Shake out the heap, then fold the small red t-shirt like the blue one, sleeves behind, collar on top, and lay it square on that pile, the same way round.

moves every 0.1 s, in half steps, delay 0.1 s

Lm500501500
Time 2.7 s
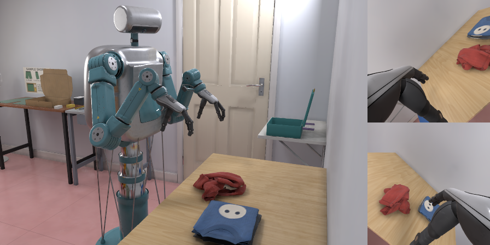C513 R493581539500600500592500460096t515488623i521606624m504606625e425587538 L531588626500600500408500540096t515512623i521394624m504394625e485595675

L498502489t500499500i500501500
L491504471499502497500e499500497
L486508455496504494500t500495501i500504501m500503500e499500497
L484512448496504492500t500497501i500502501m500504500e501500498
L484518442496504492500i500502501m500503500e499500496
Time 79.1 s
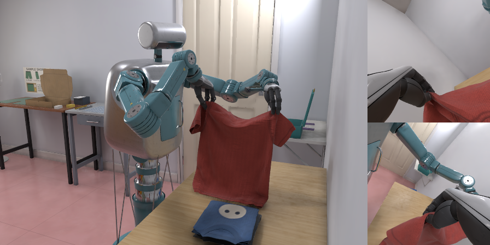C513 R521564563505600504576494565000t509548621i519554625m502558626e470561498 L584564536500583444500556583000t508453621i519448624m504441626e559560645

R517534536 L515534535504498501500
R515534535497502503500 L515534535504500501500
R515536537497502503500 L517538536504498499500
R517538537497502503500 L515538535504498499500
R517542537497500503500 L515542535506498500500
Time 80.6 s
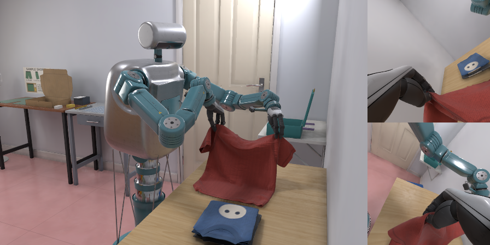C513 R534595592495600496579507561000t509548621i519554625m502558626e491577519 L596595565502589455496545589000t508453621i519448624m504441626e560575668

R516538539497500501500 L517540537506498500500
R517538537497500501500 L517538537506498500500
R517538536497502503500 L515538535506498502500
R517536536 L515536535506498502500
R515536537499500502500 L515536535504498499500
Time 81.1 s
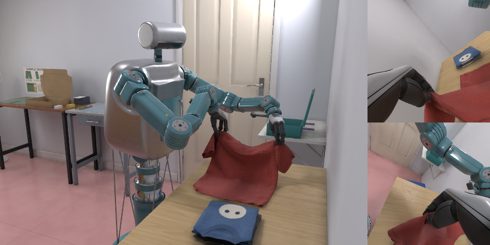C513 R539605602492600494579510561000t509548621i519554625m502558626e496581528 L600605574502591459494541591000t508453621i519448624m504441626e559578673

R515536535499500502500 L515536535504498499500
R515534535497502503500 L516534533506496500500
R516532533 L515532530
R514532532497500501500 L515532530504498499500
R513532530499500502500 L515532530504498499500
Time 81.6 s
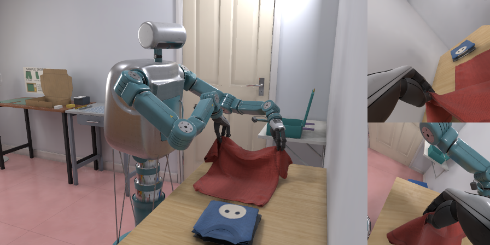C513 R542614610490599492579513560000t509548621i519554625m502558626e499585536 L604614583503593463492537593000t508453621i519448624m504441626e557581677

R513530530499502502500 L513530530504498501500
R513528530499502502500 L512530527504498501500
R512528527497500501500 L512528527504498499500
R512526525497500501500 L512526525504498499500
R511524525 L511524523
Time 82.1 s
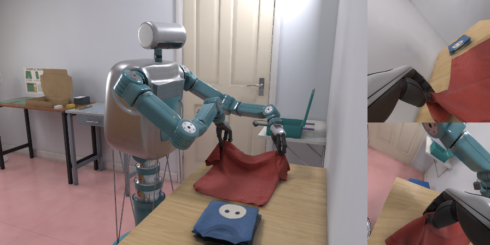C513 R546622618488599491579516559000t509548621i519554625m502558626e501587544 L607622591503594466490534594000t508453621i519448624m504441626e556582680

R511524525499502502500 L509524522504500501500
R509522522 L509522522504500499500
R508518520 L508520520504498499500
R507516515498500499500 L507518517
R505510510 L505510510
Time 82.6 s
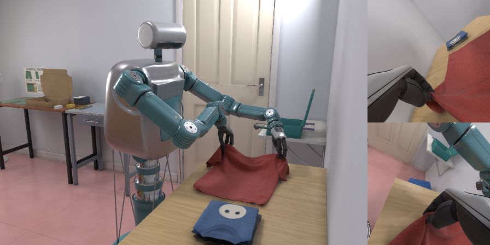C513 R548627623487599490579517558000t509548621i519554625m502558626e502588550 L610628596503595469489531594000t508453621i519448624m504441626e555583681

R501504504500500500500
R500502500
hold
hold
hold
hold
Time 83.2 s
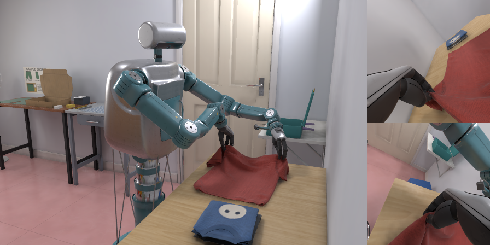C513 R548628624487599490579517558000t509548621i519554625m502558626e502588551 L610628597503595469489531594000t508453621i519448624m504441626e555583681

R500498500500504500500 L500500500497502497500
R500498500500508500500 L499498502494502492500
R499498502500512500500 L499498504492502487500
R499498502500514500500 L497500503490504486500
R499498502500514500500e504496501 L497500501488504485500
R500498500501516498500 L499498504489504483500
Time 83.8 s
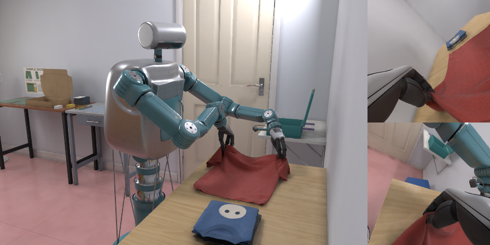C513 R548627624486599492584517551000t509548621i519554625m502558626e502588552 L610628597511592463495538592000t508453621i519448624m504441626e553587684

R500498500501516498500e507490498 L499498504488504481500
R499498502500518500500 L499498504488504481500
R502498501500518500500e510488501 L499498504488506481500
R499498502501518498500 L499498504486506480500
R500498500501518498500e508490501 L497498503486506480500
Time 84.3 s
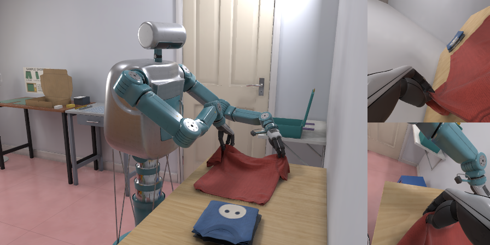C513 R548627624485599494591516538000t509548621i519554625m503558626e503586552 L610626597524584452506548588000t508452621i519448624m504441626e548592687

R499498502500518500500e509488503 L497500503486504480500
R502498501500518500500e509486503 L499498504488504481500
R499500502500518500500 L499500502487504483500
R500498500501516498500e508490503 L499500502489504483500
R500498500501514498500 L499500504490504486500
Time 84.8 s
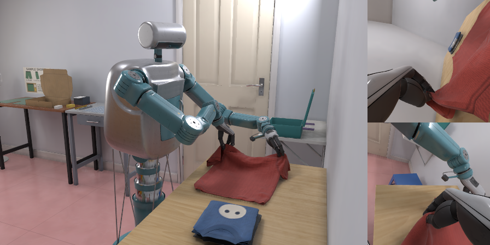C513 R548627625485599497596515522000t509548621i519554625m503558626e505584552 L610626598535573441518556581000t508452621i519448624m504441626e543597687

R500498500500512500500 L499498502492504487500
R499500502500510500500e504496506 L497500501493504489500
R499500502 L500500500496502494500
hold
L500500500
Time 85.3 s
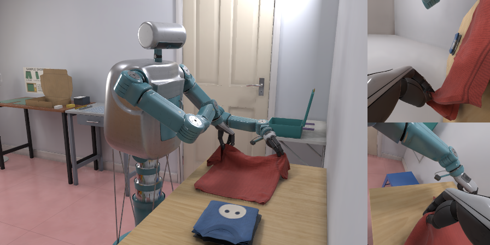C513 R548626625486599498598514515000t509548621i519554625m503558626e506583553 L610625598540566436526559577000t508452621i519448624m504440626e542598686

hold
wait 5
R501502498 L503506499
R503506499501496498500 L504512499501498498500
R503510499499494497500 L504516499503498499500
R502510501499494497500 L503518499504498499500
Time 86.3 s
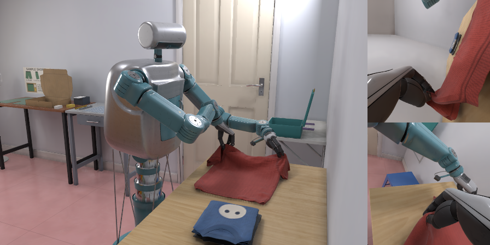C513 R548627625487599498598513516000t509548621i519554625m503558626e506583552 L611627598540566437525558577000t508452621i519448624m504440626e541599685

R501510503501494496500 L502518501504498501500
R499510502501494496500 L501516504504498501500
R499510502501494496500 L493516508505500504500
R497512503501492498500 L487516513504500506500
R492512506501490498500 L482516515504500506500
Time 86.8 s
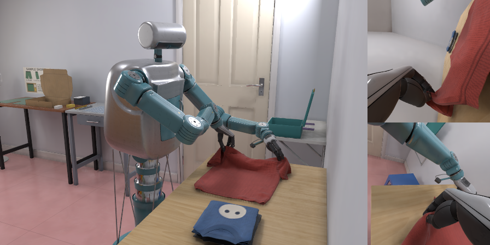C513 R549630625490599498597510522000t509548621i519554625m503558626e505584551 L610632599539569440523556580000t508452621i519448624m504440626e541599685

R489512509501490498500 L480514514506500506500e495500526
R485512512501492498500 L485514514506500506500e501496522
R485512514501490498500 L492514512506502508500
R485512514501490496500 L499512510508502509500
R487512513501490496500 L501510509508502509500
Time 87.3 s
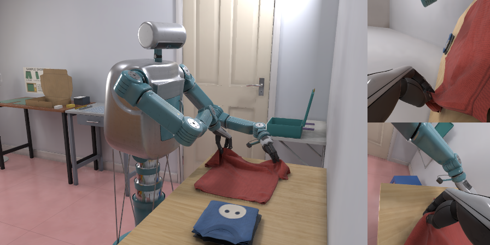C513 R545633628492600497595509531000t509548621i519554625m503558626e503586551 L606636603534575443520553582000t508452621i519448624m504440626e541598689

R492512512501490498500 L504510508508500509500
R497514509501490498500 L504512508508500509500
R499516510501490498500 L504510508508502509500
R501516511501488498500e492512504 L504510508509502510500
R502514511501488496500e487518506 L504508508509502510500
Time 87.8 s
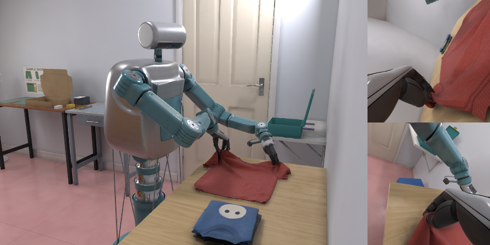C513 R544637631494600497592506539000t509548621i519554625m503558626e502588552 L607638605527581448517549586000t508452621i519448624m504441626e544596689

R503514510503490497500e487518506 L504510508508502509500
R503514510501490498500i501481491 L504506506508500509500
R503512510501490498500 L504508506508500509500
R503510510501490498500 L504506506508500507500
R504510508503492497500m502488494 L504508506508500507500
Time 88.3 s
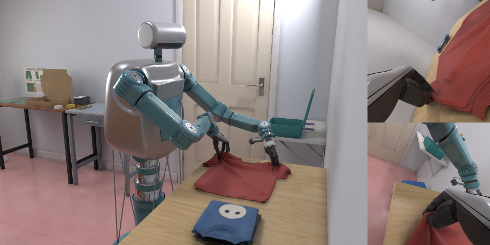C513 R545640633497600498588504548000t510548621i520553625m503558626e501590553 L607641607520586454514544589000t508452621i519448624m504441626e547593687

R504508508503492497500 L505506504509500505500
R502508505501492498500 L505504504508502507500
R502508505501492498500t508521489 L505506504508502507500
R504506506501492498500 L505504504507500504500
R502506505503492499500 L503504503507500504500
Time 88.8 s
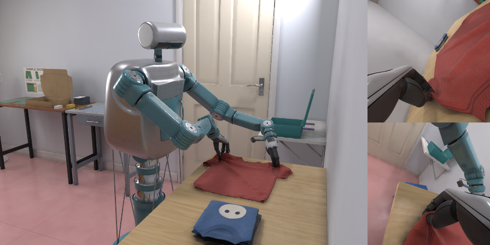C513 R546643635499600499584501554000t510548621i521553625m504558626e501590553 L609643608515591460512538592000t508452621i519448624m504441626e549591685

R502504505501492498500e494508504 L504502501507500504500
R503506503500494500500e490514505 L504504501505500504500
R503504503500496500500e489512507 L504504501505500504500
hold
hold
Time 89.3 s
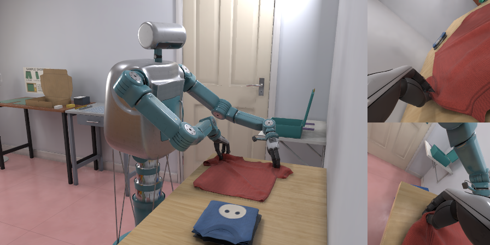C513 R547644636499600499581501559000t510548621i521553625m504558626e499592554 L609644609512593465511534593000t508452621i519448624m504441626e551589683

hold
hold
R502500501501498498500t508518491i499484493m501489495 Lt509482492i501513494
R502500501503498499500t506507497i499492496m500493497 L499500502499502502500t508494498i501505498m500507497
Rt505490502i499505500m500501499 Lt507510503i502494501m500500499
Rt504485503i499509501m500503499 L500498500t507515504i501490502m500498499
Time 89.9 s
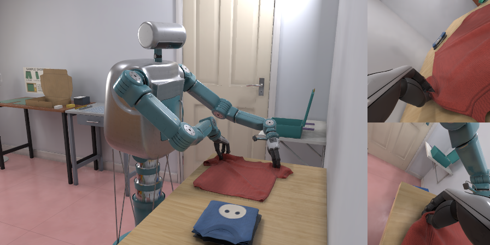C513 R547644636500600500580500560000t510547621i522552625m504559626e499592554 L609644609510593465511534593000t508453621i520448624m504440626e551588683

Rt506483503i500510501 Lt508517504i501489502
hold
Rt501496501i500502500 Lt501504500i500498500
Rt500498500i500502500m500502500 Lt500502500i500499500m500498500
Rt499499500m500503500 Lt499504500i500498500m500497500
